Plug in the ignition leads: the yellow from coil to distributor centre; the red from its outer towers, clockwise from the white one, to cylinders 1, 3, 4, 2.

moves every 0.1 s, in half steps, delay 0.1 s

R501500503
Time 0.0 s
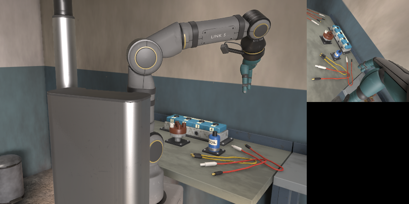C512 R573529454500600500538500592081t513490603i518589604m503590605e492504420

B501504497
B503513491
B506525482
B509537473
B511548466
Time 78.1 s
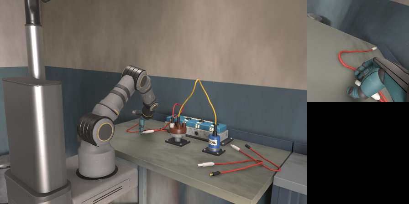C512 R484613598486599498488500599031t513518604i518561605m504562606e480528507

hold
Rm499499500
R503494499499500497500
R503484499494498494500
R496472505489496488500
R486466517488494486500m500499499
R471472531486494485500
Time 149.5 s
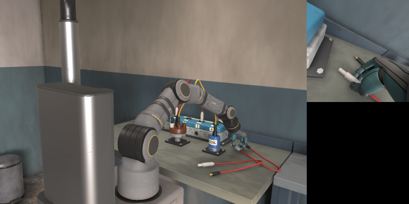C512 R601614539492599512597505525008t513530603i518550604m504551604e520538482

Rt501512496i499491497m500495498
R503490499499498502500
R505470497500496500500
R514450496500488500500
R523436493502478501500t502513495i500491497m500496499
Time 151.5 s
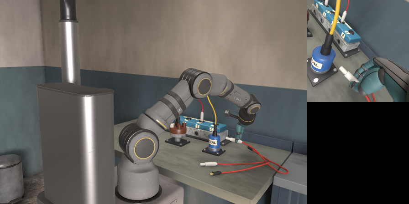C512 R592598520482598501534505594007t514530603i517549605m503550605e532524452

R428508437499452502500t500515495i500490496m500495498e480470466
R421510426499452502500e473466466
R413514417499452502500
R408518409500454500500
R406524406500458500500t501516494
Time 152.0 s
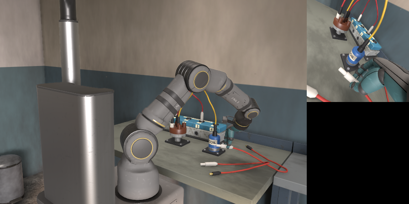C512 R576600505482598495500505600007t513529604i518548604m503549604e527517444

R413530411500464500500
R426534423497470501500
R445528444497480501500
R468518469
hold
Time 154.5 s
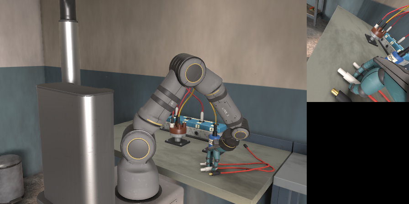C512 R558613485484598491476505597015t513525604i518552605m503552604e523514439

hold
R500498500
R500492500
R500482500
R500468500
R500458500t500500501i500501500m500501500
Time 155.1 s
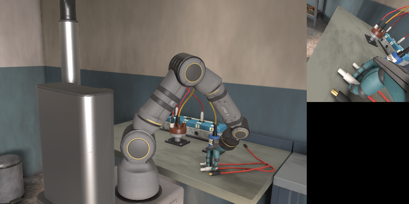C512 R558611485484598491476505597015t513525604i518552605m503553605e522513439

R500458500i500502500
R502464501t500499501m500501501
R502478501
R502488501
R500496500
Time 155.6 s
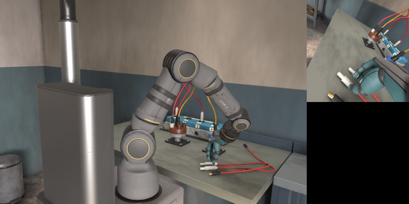C512 R558605485484598491476505597017t513524605i518554605m503554605e518511438

hold
hold
R500496500497506501500t500498500i500503501m500503500
R502492501496514501500t500495500i500506501m500506500
R502488501491524501500i500505500
R504488501489532503500
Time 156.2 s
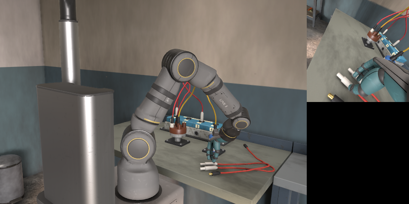C512 R558604485483598490480507598023t512522605i518558606m503558606e516510438

R504488499485540506500
R504490499483544507500
R505490497480544508500
R506492500480544508500
R506492500480544510500
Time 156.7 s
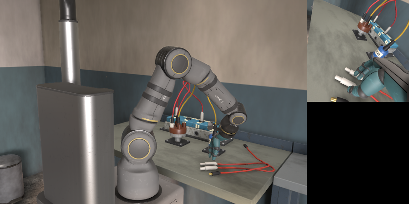C512 R558601485475595484511519597028t512520605i518559605m503560606e512508440

R506494500480544510500
R507494498480544510500
R507494498478544510500
R507496498478546510500
R507496498479546508500
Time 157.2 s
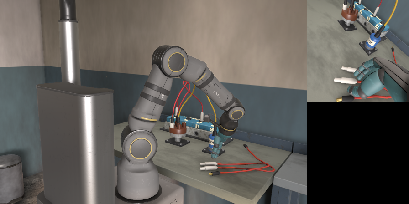C512 R559600484462590480539535585028t512520605i518559605m503560606e510508441

R507496498479544508500
R507496498479544508500
R507496498479544508500
R507498498479546508500
R508498496479546506500
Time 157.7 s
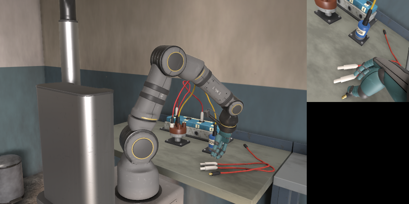C512 R560599484450585481560550562028t512520605i518559605m503560606e509508443

R508498496480546504500
R508496496479544501500
R508496496477544501500
R508496496475544498500
R508496496477544494500
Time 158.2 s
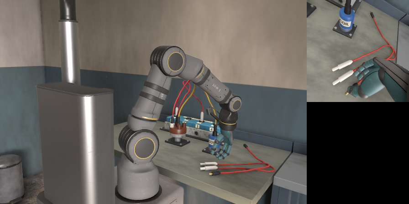C512 R561598483444581485574558535028t512520605i518559605m503560606e509508445

R507494498476542490500
R506494496477542486500
R506494496476540482500
R504494495478538478500
R504496495476536476500
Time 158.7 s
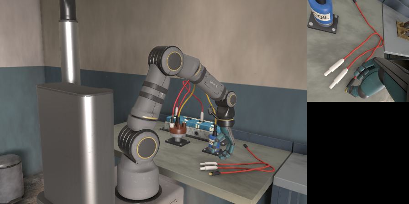C512 R563597482448584488585552498028t512520605i518559605m503560606e507508447

R503496497479536474500
R502496494480538472500
R502496494481540473500
R500496494483540474500
R500498494485540476500
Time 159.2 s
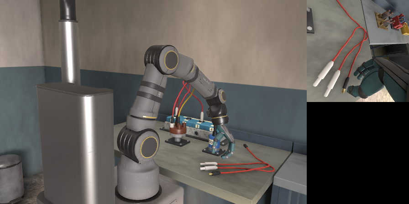C512 R563597481461591488589533467028t512520605i518559605m503560606e504507449

R499498491486542479500
R499498491488544479500
R498500493488544479500
R496500492487546481500
R496502492489546482500
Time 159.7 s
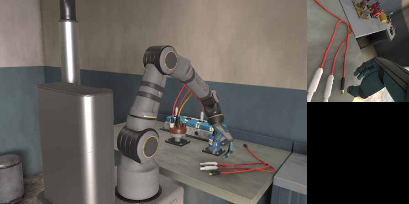C512 R563597480472595489578516439028t512520605i518559605m503560606e505508452

R497504491488546484500
R497506491490546484500
R498508493490546486500
R496510492490546486500
R496514492492546487500
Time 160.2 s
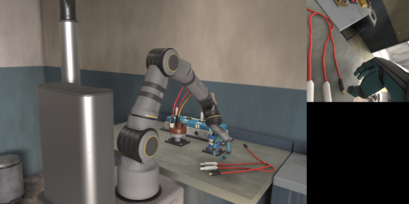C512 R562598478479597490557504418028t512520605i518559605m503560606e507510457

R496516492491544489500
R497518495492542491500
R499520497494534494500
R499518497495526496500
R501512498497516497500
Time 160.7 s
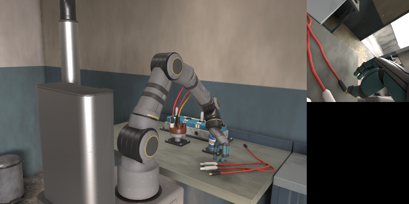C512 R562602477483598491530496405028t512520605i518559605m503560606e511514462

R501506498
hold
hold
hold
R501506498
R499514497
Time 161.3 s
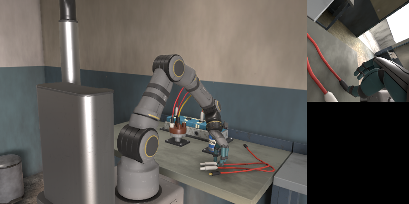C512 R562603477484598490525495403028t512520605i518559605m503560606e511515462

R497524497
R495532496
R497538495
R497538495
R499532497503500499500
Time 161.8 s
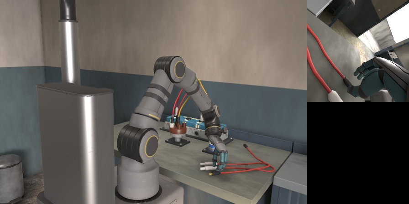C512 R561610476484598490525495403028t512520605i518559605m503560606e513516464

R499524497t500504500i500498500m500496500e510506501
R501520498t500506500i500496500m500494500
R501516498500500500500i500496500
Ri500496500m500496500
R500506500t501503499i500498500m500498499
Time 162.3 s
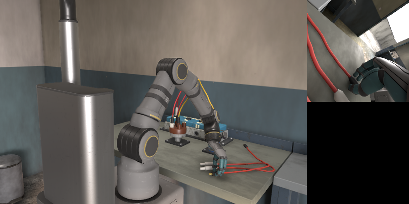C512 R561613476484598491525495403018t512525605i518555605m503554606e514517465

Rt501509498i500495499m500497499
Rt502514496i499493498m500495498
Rt502516495i499491497m501495498
Rt502514495i499492497m501495498
Ri500491497
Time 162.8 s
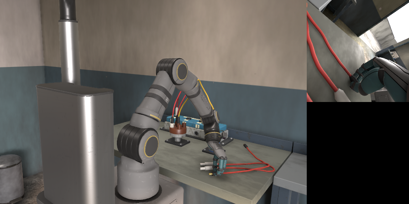C512 R561614476484598491525495403009t512530603i517551604m504551604e515518465

R501502498m500495498
hold
hold
R496484501502494501500
R491466503503486503500
